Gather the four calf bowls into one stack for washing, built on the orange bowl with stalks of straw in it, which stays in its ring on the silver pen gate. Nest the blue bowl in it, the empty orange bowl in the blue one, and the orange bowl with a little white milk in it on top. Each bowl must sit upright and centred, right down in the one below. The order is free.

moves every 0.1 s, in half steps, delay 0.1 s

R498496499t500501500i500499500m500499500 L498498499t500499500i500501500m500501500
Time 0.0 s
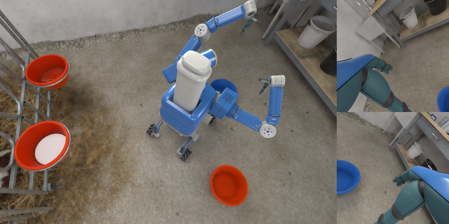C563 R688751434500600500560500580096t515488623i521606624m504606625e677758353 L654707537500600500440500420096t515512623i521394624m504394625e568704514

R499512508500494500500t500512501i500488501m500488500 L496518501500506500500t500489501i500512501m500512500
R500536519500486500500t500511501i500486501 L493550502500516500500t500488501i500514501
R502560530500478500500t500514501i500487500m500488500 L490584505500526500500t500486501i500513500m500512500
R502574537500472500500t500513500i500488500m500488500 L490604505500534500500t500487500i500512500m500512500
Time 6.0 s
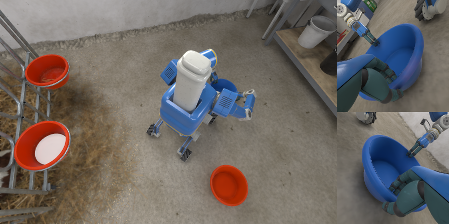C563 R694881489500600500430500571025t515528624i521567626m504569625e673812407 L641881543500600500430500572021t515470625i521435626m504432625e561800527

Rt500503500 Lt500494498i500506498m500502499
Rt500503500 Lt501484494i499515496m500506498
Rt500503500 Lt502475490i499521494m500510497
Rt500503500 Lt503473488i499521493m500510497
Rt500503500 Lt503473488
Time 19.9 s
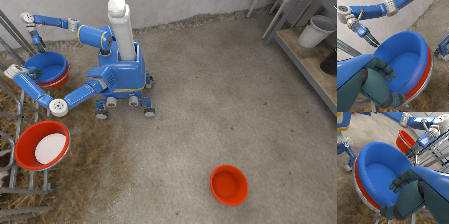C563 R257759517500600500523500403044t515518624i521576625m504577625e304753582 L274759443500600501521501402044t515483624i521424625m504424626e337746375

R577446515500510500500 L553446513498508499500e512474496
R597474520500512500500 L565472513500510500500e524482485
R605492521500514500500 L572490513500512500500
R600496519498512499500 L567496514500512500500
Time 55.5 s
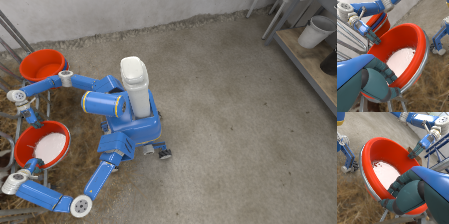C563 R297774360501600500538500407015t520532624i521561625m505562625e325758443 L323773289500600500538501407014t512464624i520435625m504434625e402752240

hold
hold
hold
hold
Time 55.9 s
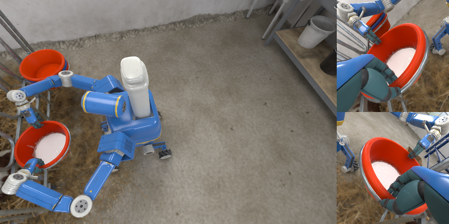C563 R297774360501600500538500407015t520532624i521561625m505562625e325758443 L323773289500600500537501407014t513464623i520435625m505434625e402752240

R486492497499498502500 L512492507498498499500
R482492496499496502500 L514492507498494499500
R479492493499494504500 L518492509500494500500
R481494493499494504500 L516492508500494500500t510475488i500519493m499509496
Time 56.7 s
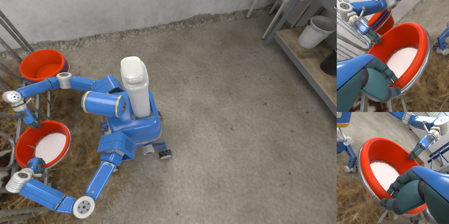C563 R294773358501600500545499411013t522533624i521560625m505561625e324757438 L325773289499600500545501411013t513463623i519435625m503434625e406751239

hold
hold
hold
hold
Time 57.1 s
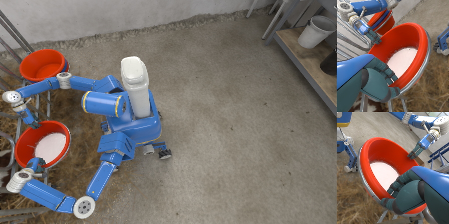C563 R294773358501600500545499411013t522533624i521561625m505561625e324757438 L326773290499600500546501411013t512463623i520435625m503434625e406751239

hold
hold
hold
Lt508476489
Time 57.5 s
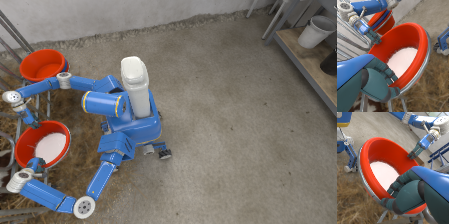C563 R294773358501600500545499411013t522533624i521561625m505561625e324757438 L326773290499600500546501411013t512463623i520435625m503434625e406751239

hold
R492498499 L507496505499504497500
R497498501499506502500 L503496503499508497500
R503498503499512502500 L497496501499512497500
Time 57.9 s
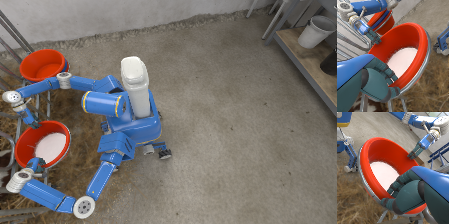C563 R294773358501600500545499411013t522533624i521561625m505561625e324757438 L326773290499600500545501411013t512463623i520435625m503434625e406751239

R508498507501514503500 L494496500500514500500
R512498508501512503500t499526489 L491496497500514500500
R516498508500512500500 L489496496500512500500
R518498509500512500500 L485496495498510499500
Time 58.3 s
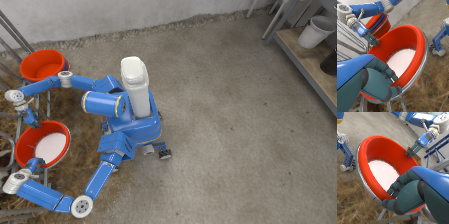C563 R295773359500600500537500407013t517533624i520560625m505562625e324758441 L324773289500600501537501407013t517463623i521435625m504435624e403752240

R520498509500510500500 L483496494497510501500m500505498
R523498508502510501500t508526489m500490496 L481496493497510501500
R524498509503510499500 L481496493499510502500t497475488
R524498509501508498500t507526490m500490496 L481496493499508502500t496475489m500506498
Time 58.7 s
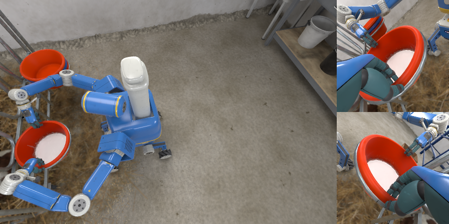C563 R297773360499600499529500404013t511533623i520559625m504562625e326758445 L323773289501600501529500404013t523463623i521435625m504435624e399752241

hold
hold
hold
R511500504 L490498498
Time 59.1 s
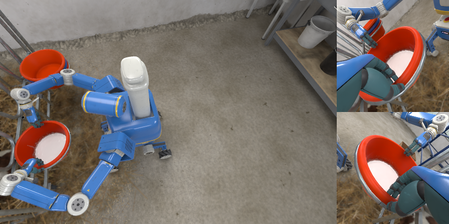C563 R299773360499600499526499404012t506533623i520559625m504562625e326759448 L322773288501600501526501403012t525463623i521435625m504435624e397753242

hold
hold
hold
hold
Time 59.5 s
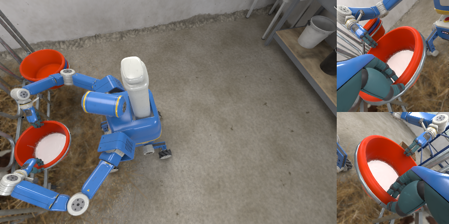C563 R299773360499600499526499404012t506533623i520559625m504562625e326759448 L322773288501600501526501403012t525463623i521436625m504435624e397753242

hold
hold
R515500505503502499500 L484498496497500501500
R521500507503506499500 L481496495497504501500
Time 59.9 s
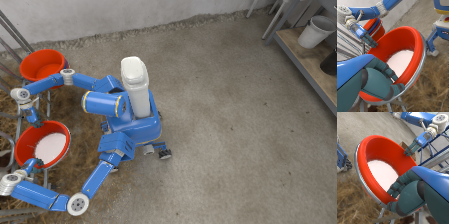C563 R299773360499600499526499403012t506533623i520559625m504562625e326759448 L322773288501600501526501403012t525463623i521436625m504435624e397753242

R524500509503508499500 L476496496499508502500
R525500507503508497500 L476496496499508502500
R527500508503508497500 L476496496499508504500
R528500506501508498500 L478496496499506504500
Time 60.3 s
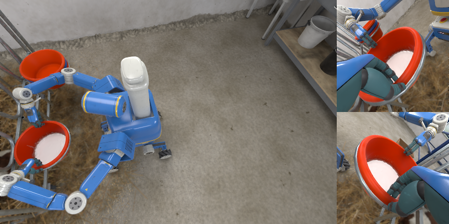C563 R300772361499600499520499402012t503533622i520559625m504562625e327758450 L319773287501600501519500402012t528463623i521437625m504435624e394753244

R525500507501504498500 L482496498499504504500
hold
hold
L485498499
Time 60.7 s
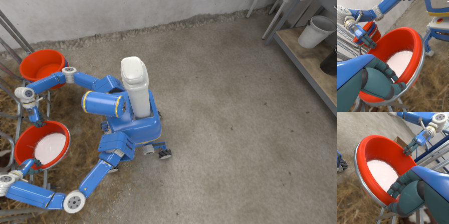C563 R302772361499600499516499401012t502533622i520559625m504562625e328758452 L318772287501600501515500401012t529463623i521437625m504435624e392753245

hold
hold
hold
hold
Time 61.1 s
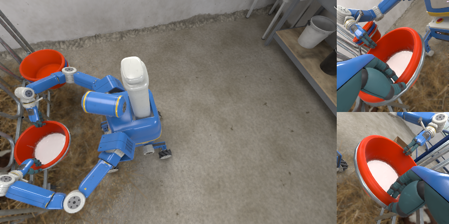C563 R302772361499600499516499401012t502533622i520559625m504562625e328758452 L318772287501600501515500401012t529463623i522437625m504435624e391753245

hold
hold
hold
R512500502503494497500 L491496501499492502500
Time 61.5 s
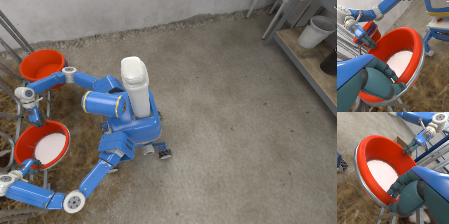C563 R302772361499600499516499401012t502533622i520559625m504562625e328758452 L318772287501600501515500401012t529463623i522437625m504435624e391753245

R506500502503490497500 L496498501499488502500
R502500501503486499500 L499498502499488502500
R500502500500486500500 L503498503499488502500e518492492
R496502501500488500500t513526490e495494490 L507498505499488502500
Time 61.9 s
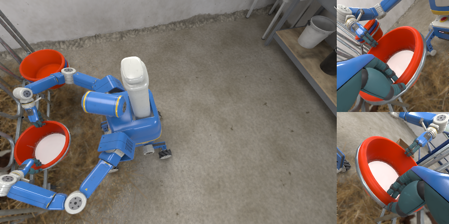C563 R301772361500600499521500402013t504533623i520559625m505561625e327758450 L319772287500600501521500402013t527463623i521437625m504435624e393753244

R494502500502490501500 L509498505498488499500t494475489
R494502500 L507498505
R496502501500496500500t508526489m500492496
L503498503500500500500
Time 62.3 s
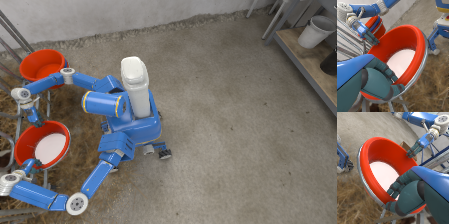C563 R300772361500600500527500404013t509532623i521559625m505561625e327757449 L320772288500600500527500404013t524464624i520437625m503434625e396752243

hold
Lt498475488i500516494m501508497
Rt502514496i500491497m500496499 Lt499487495i500508497m501504498
Rt500500501i500500501m500500501 Lt499500500i500501500m499500500
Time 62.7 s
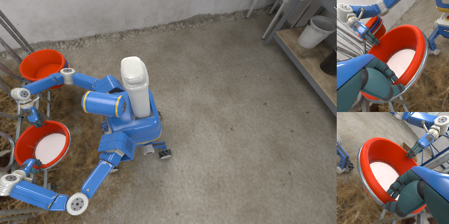C563 R300772361500600499527499404013t509532623i521559625m505561625e327758448 L320772288500600500527500404013t524464624i520437625m504434625e397752243

Rt500498500i500502500m500502500 Lt500502500i500498500m500498500
Rt500496500i499504500m500504500 Lt500504500i500496500m500496500
Rt502492499i500510499m500509499
Rt504492501i500511500m500511500 Lm500498500
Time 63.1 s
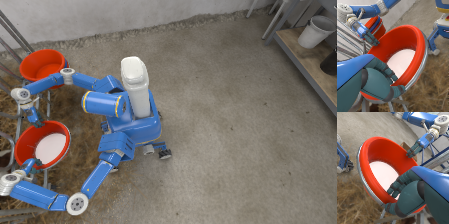C563 R300773361500600500527500404020t509528623i521562625m505564625e327758448 L320772288500600500527500404020t524467624i520434625m504431625e397752243

Rt505495501i500507500m500506500 Lt496505500i501500500m500502500
Rt504499501m500501501 Lt494505501
L502486501t493505501m500502501
L504464501500498500500i500500501
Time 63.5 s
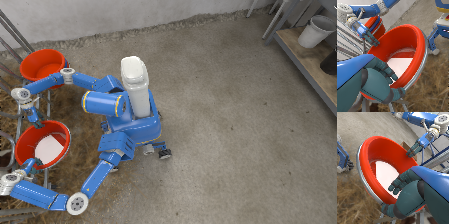C563 R300773361500600500527500404034t514522624i521571625m505572625e327758448 L320772288500600500527500404025t520472624i521433625m504432625e397752243

Rt501500500 L514454490508494503500t497501500
L530460468519488507500
L547480447528486512500
L553494441533484514500
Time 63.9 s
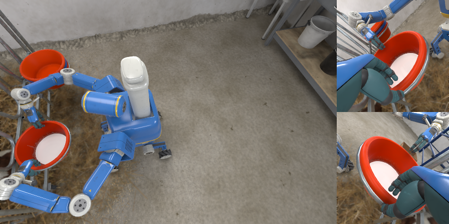C563 R300773361500600499527500404033t515523624i521571625m505571626e327758448 L324765284497600508532508405026t516474625i521433626m504432626e400750241

L553510447535484515500
L545522459535486515500
L540534472535486515500
L534542482536488517500
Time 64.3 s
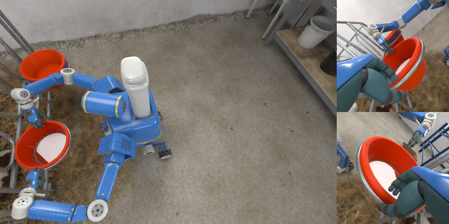C563 R300773361500600500527500404033t515523624i521571625m505571626e327758448 L333768275485594530539534414026t516474624i521433626m504432626e422754235

L531552492536488519500e576548495
L525558501536490519500e559582502
L523564506536490519500e550618509
L523566508536490519500e548636521
